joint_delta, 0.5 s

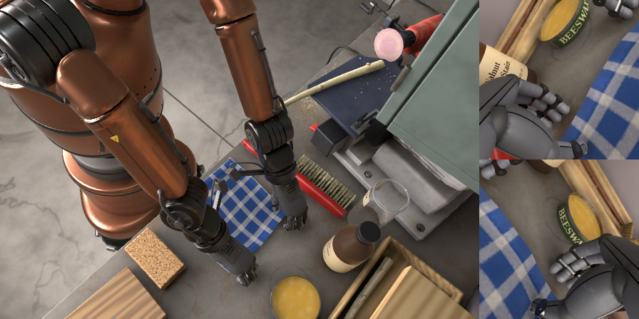R joints -14 68 -21 79 -36 -1 34, 643 -95 894, 0 -1 -100, 99 13 0, 31, tips 13 17 104, 18 61 105, 3 61 105, -10 62 102. L joints -16 71 -18 75 -9 2 5, 646 45 894, 0 0 -100, -98 21 0, 32, tips 12 -17 104, 18 -61 105, 3 -61 105, -10 -62 102. Torso joints 206. Camera 725 -238 1630, -28 38 -88, 73 68 6

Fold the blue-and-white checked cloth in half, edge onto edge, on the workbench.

R506515501487501499500499t501500500i500499500m500499500r500498500 L507513503488499498499499t502499500i500501500m500499499r500502500
